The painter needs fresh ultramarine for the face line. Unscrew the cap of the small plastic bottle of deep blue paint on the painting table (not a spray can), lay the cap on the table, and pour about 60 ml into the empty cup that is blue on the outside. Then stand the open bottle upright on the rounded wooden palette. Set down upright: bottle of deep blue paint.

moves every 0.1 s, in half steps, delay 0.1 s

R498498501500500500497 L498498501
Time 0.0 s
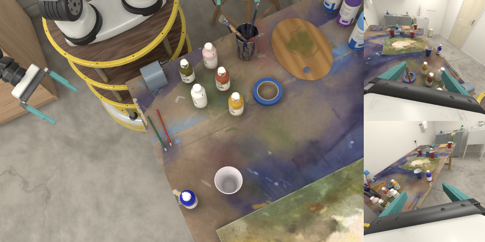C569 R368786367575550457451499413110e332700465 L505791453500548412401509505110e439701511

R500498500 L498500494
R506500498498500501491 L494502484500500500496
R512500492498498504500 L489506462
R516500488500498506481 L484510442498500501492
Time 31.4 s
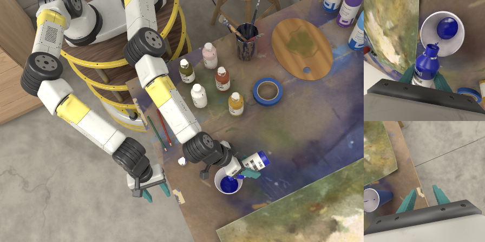C569 R433842304515594470404507472052e359757383 L513844327560580494463534587053e431775409

hold
hold
L498500504498500501500
L498506504494500511500
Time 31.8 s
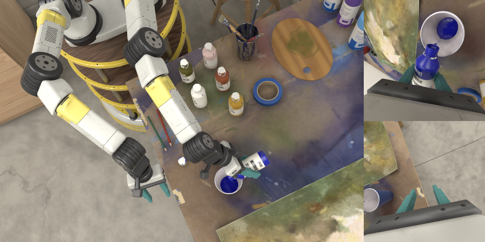C569 R433842304515594470404507472052e359757383 L513844327560580494463534586053e431775409

L498512504488500523500
L498512504485500532500
L496510501485500532500
L496506501484500530500
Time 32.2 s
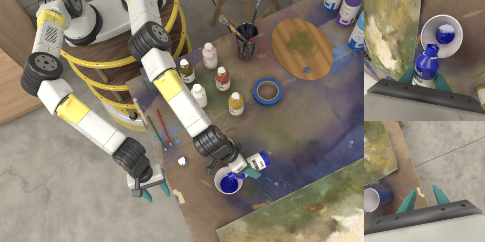C569 R433842304515594470404507472052e359757383 L512847327545588487457535583053e436770411

L494502500484500530500
L492494499484500530500
L489492499485500529500
L493490501492502518500
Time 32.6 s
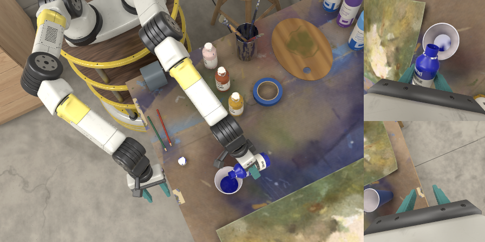C569 R433842304515594470404507472052e359757383 L511847326525594476449534579053e446765415

hold
hold
hold
L502504506505498488500
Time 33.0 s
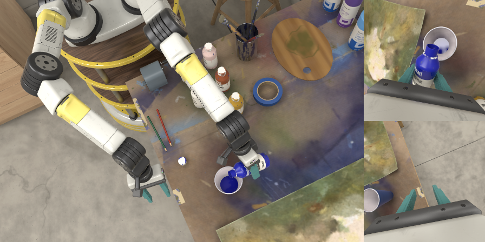C569 R433842304515594470404507472052e359757383 L510846326520594474448533579053e450764417

L505506506509498479500
L501502504508500485500
hold
hold
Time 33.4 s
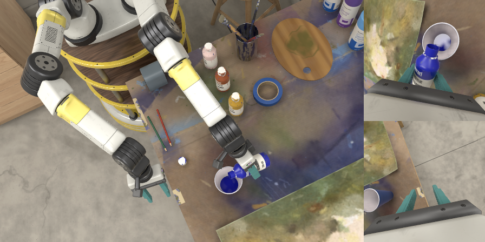C569 R433842304515594470404507472052e359757383 L511847326529593479451534580053e446765415

L500498503499500498500
hold
hold
L501500504505500493500
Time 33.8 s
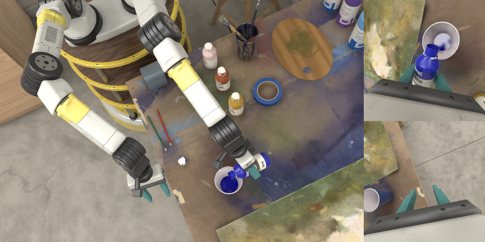C569 R433842304515594470404507472052e359757383 L511847326530593478451534580053e445765415

L501500504508500488500
L500498503505500490500
hold
hold
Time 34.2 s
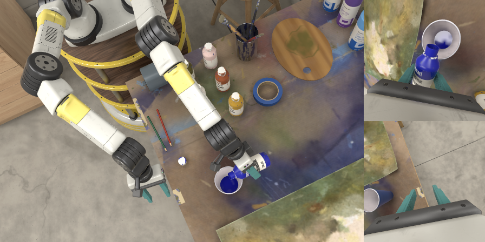C569 R433842304515594470404507472052e359757383 L512848326535592482453534582053e443767413

hold
hold
hold
L500498506502500493500
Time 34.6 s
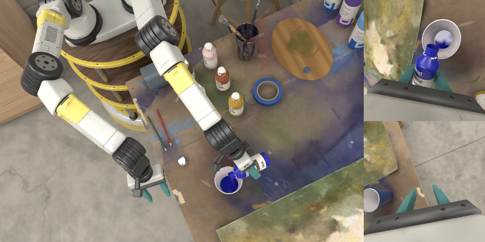C569 R433842304515594470404507472052e359757383 L512848326535592482453534582053e443767413

L501496504505500488500
L500494503505500490500
L501496504
hold
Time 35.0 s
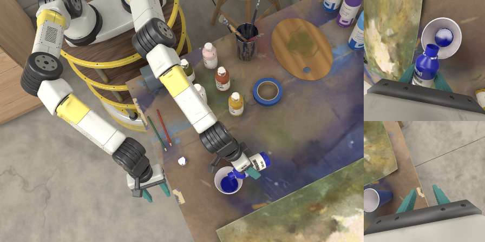C569 R433842304515594470404507472052e359757383 L512847326540590484455534583053e440768412

hold
hold
hold
L501496504503500492500
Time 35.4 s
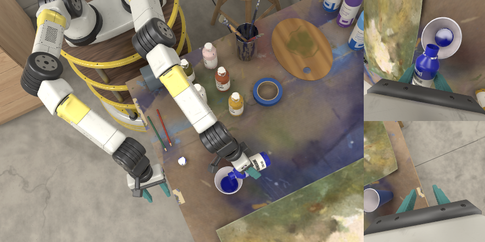C569 R433842304515594470404507472052e359757383 L512847326540590484455534583053e440768412

L501494504507500486500
L498494504507500486500
L500494506504500489500
L501494504505500490500
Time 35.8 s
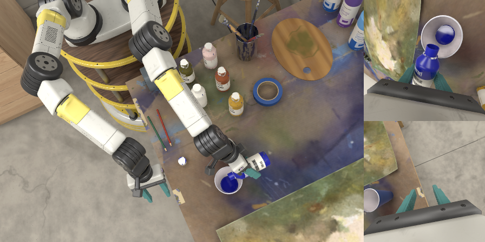C569 R433842304515594470404507472052e359757383 L512847327548587488458535584053e437770411

L500492503505500490500
L501494504503500492500
L498492504503500492500
L501492504503500492500
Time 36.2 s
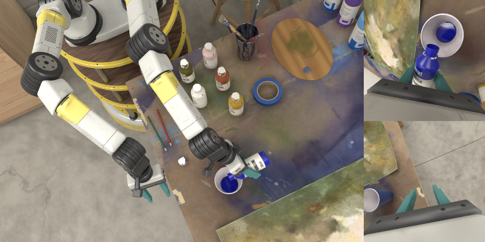C569 R433842304515594470404507472052e359757383 L513846327553584490460535585053e434772410

L500494503503500495500
L497504503497500508500
L498512504490500519500
L498510504485500526500
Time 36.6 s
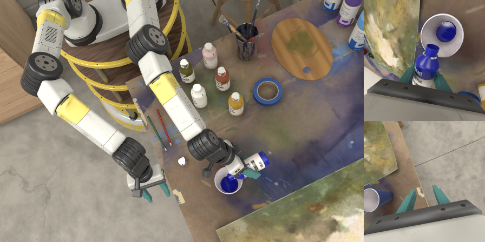C569 R433842304515594470404507472052e359757383 L512845326554584491461534585053e434773410

L496506501485500529500e540488513
L493502501485500529500
L493500501487500527500
L492494499487500527500
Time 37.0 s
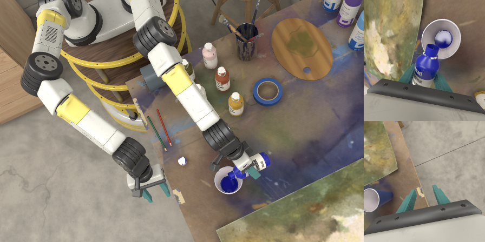C569 R433842304515594470404507472052e359757383 L511848326534592481453534581053e441767413

L492492499487500527500
L496490501490500516500
hold
hold
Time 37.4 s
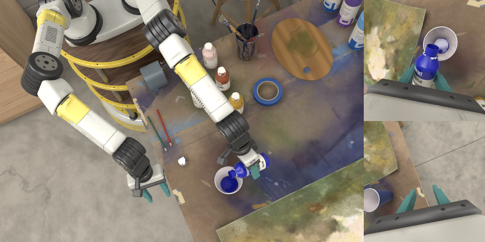C569 R434842304515594470404507472052e359757383 L511847326520594474448533579053e449764416

L500498503
hold
L502502506505500490500
L505504506510500481500
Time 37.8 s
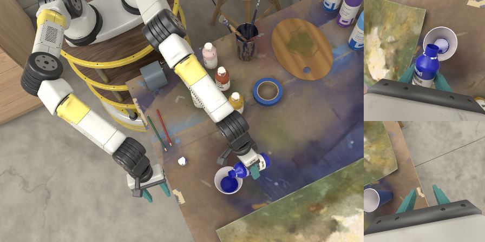C569 R434842304515594470404507472052e359757383 L511847326521594474448533579053e449764416

L501504504508500482500
hold
hold
hold
